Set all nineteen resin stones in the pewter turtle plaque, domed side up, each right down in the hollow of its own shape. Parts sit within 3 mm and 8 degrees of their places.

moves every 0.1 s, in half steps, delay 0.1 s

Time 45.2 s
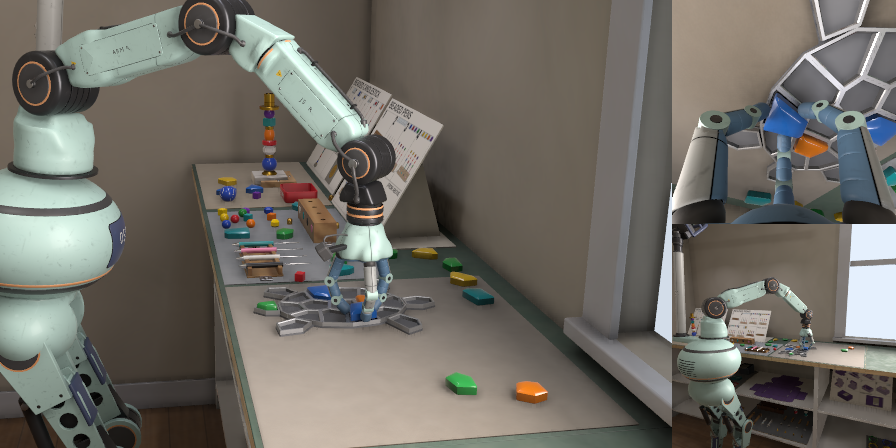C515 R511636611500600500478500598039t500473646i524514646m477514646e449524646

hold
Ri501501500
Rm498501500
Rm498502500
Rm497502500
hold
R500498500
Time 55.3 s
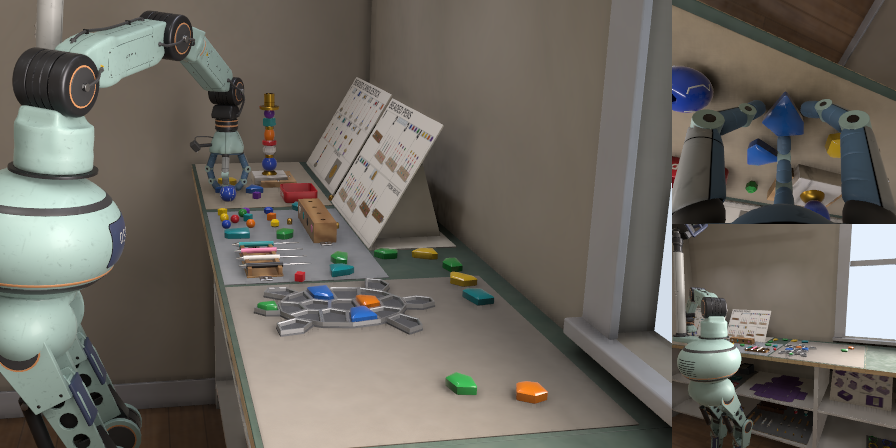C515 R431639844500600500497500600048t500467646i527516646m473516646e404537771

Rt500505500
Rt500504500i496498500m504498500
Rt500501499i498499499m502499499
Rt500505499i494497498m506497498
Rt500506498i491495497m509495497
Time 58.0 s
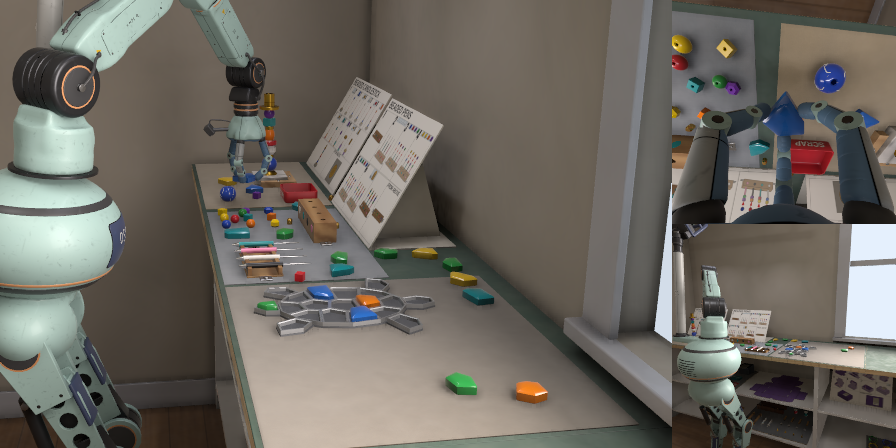C515 R448623803500600501527499596037t500474646i523513646m477513646e415501747

R545500386498522500500
R545498386500524500500
R545498386500524502500
R545500387498524501500
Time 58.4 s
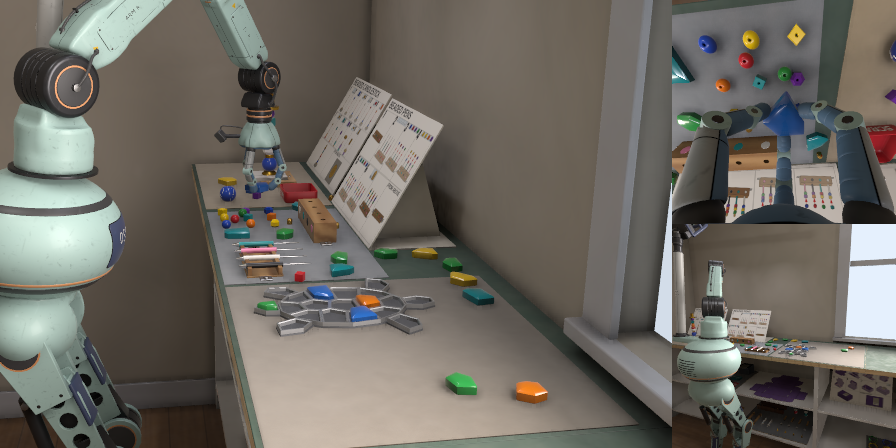C515 R458623778500600501543499590037t500474646i523513646m477513646e421493734

R545500387498524500500
R545500386498522500500
R547500386498522500500
R547500386498524500500
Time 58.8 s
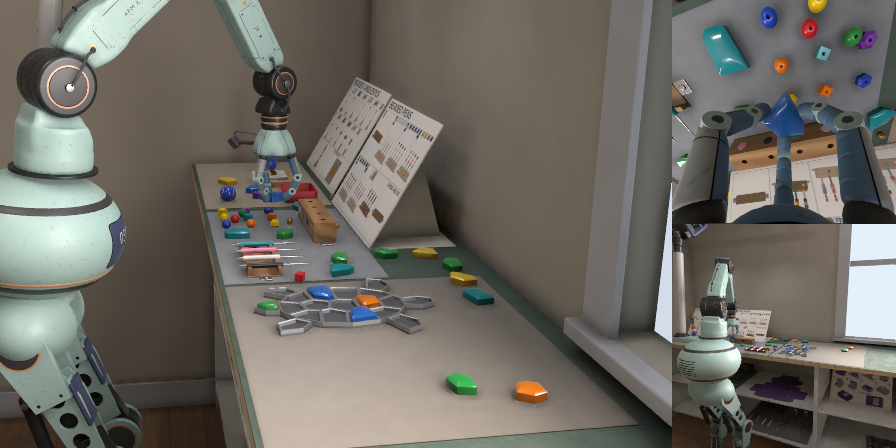C515 R468623753500600501558500581037t500474646i523513646m477513646e427490721

R546500390498524500500
R547500386498524500500
R547500386500524500500
R549500388500524500500
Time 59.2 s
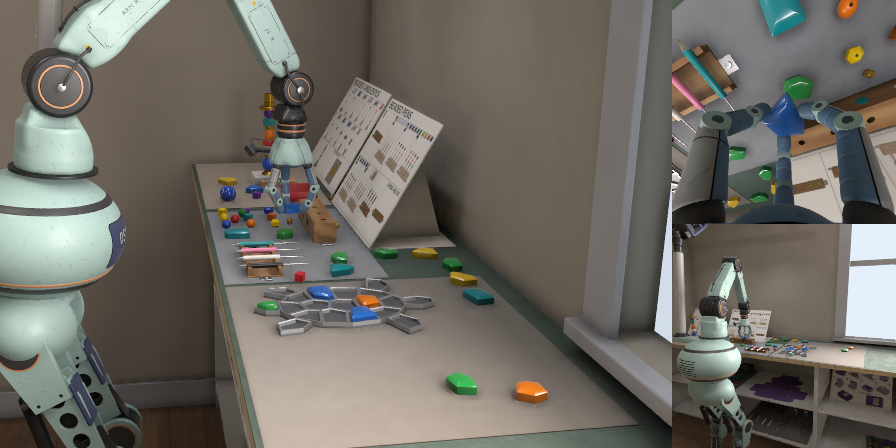C515 R478623728500600500572500570037t500474646i523513646m477513646e432489708

R549500388498522500500
R547500388498524500500
R547500388498524500500
R549500388498522500500
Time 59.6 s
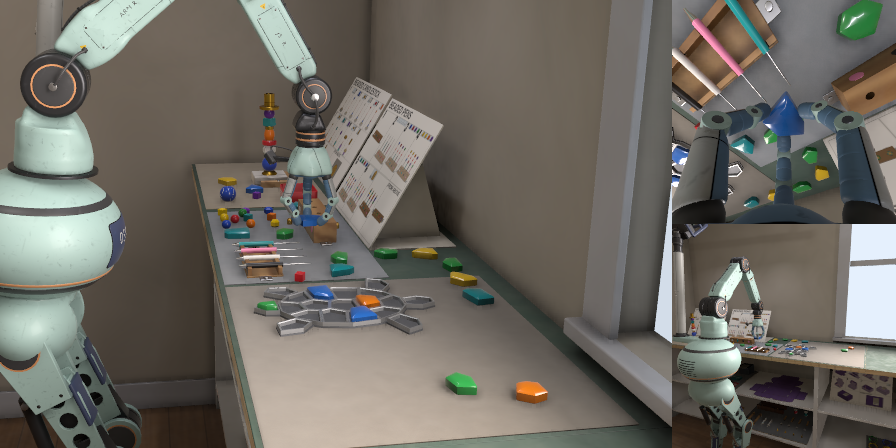C515 R489623703499600501583500556037t500474646i523513646m477513646e437490695

R549500386498522500500
R549500388499524498500
R549500388498524500500
R548500390498524500500
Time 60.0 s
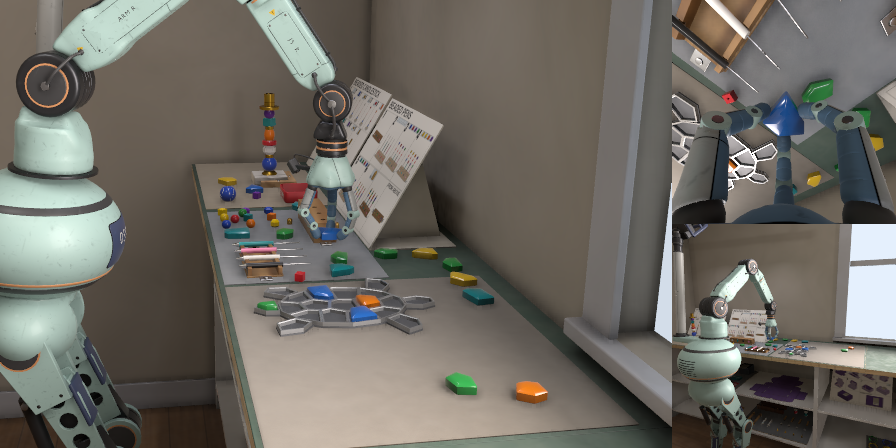C515 R499623678500600500592500540037t500474646i523513646m477513646e442495682

R549502386498524500500
R549508386500524500500
R548518392500522500500
R541536411499518498500
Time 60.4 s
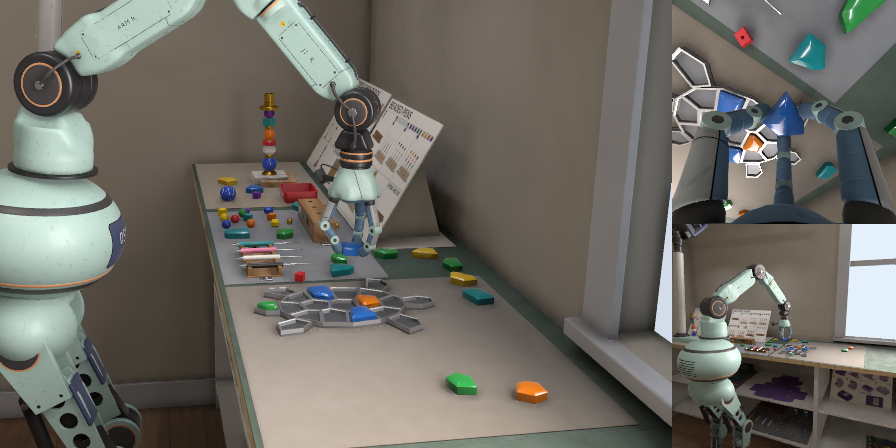C515 R510623654499600501597501523037t500474646i523513646m477513646e446504670

R532546432499514498500
R516538463498508500500
R506524485
hold
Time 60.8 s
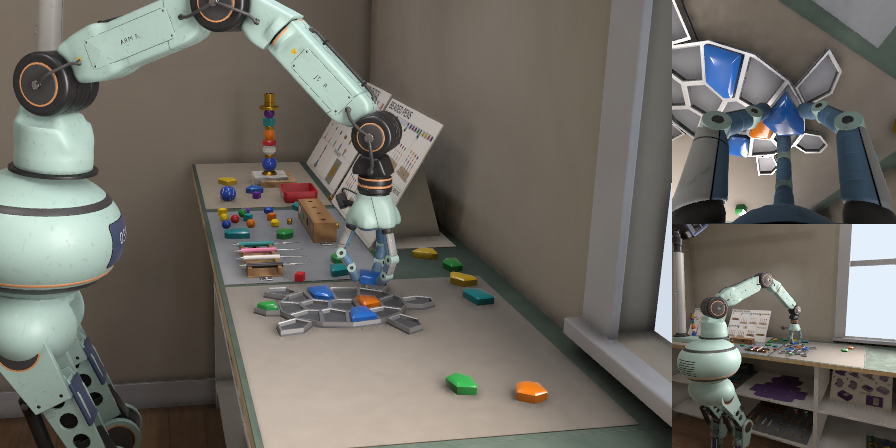C515 R516631638499600501599501513037t500474646i523513646m477513646e451516661

R502504500
hold
hold
hold
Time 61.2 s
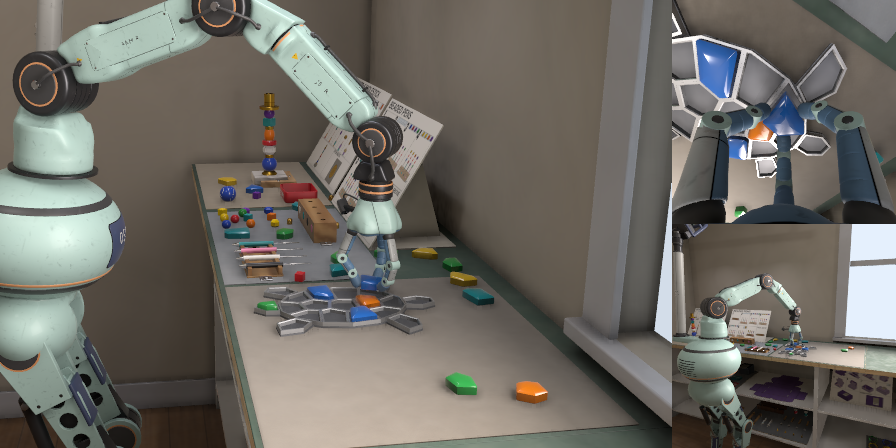C515 R517633638500600500599500512037t500474646i523513646m477513646e452517661

R500504502
R501508504500502500500
R501512502
R502512500
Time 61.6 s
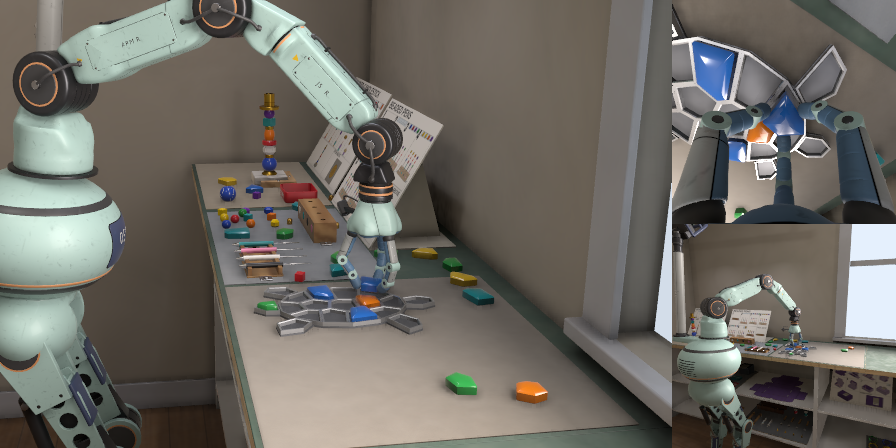C515 R517634639500600500599500512037t500474646i523513646m477513646e452518661

R500510500
R500506502t500505498i495497498m505496498
R500504502t500502499i498499499m502499499
R500502500t500499500i501501500m499501500
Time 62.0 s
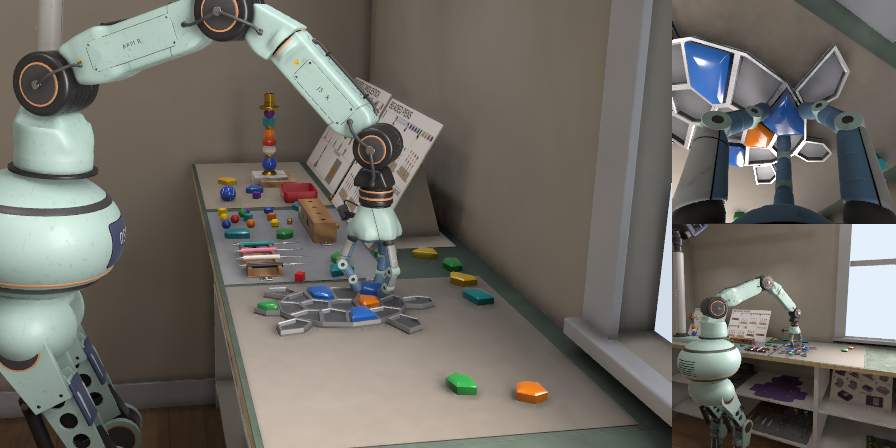C515 R517636639500600500599500512037t500474646i523513646m476513646e452519661

Rt500497500i503502500m497502500
Rt500497500
hold
Rt500498500
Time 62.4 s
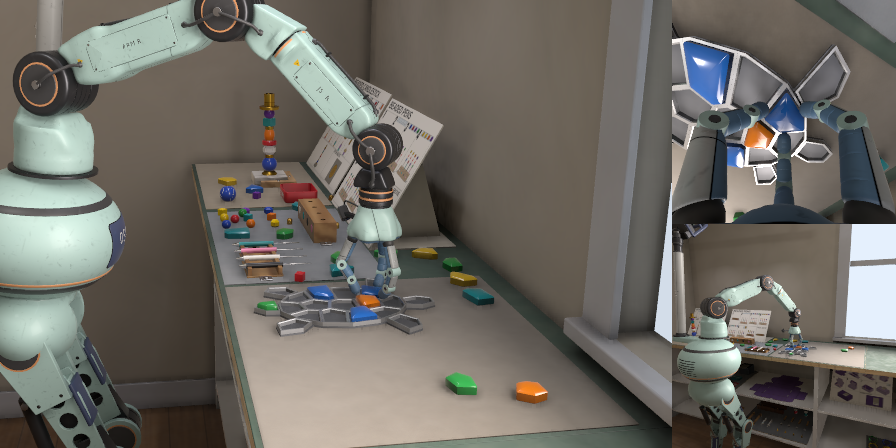C515 R517636639500600500599500512043t500471646i525515646m474515646e453519661

Ri501500500
hold
Rt500499500i501500500
hold
R500498500
R500484502
R498468508500504500500
R492452531500514500500
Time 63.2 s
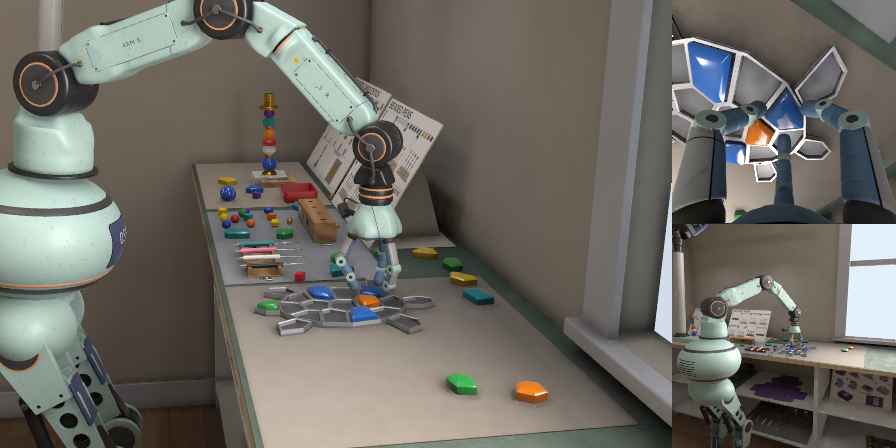C515 R517634639500600500599500511046t500469646i527515646m473515646e452518661

R484446558500524500500t500494500i506504500m494503500
R477462585500536500500t500493500
R471486606500546500500
R471500614500550502500
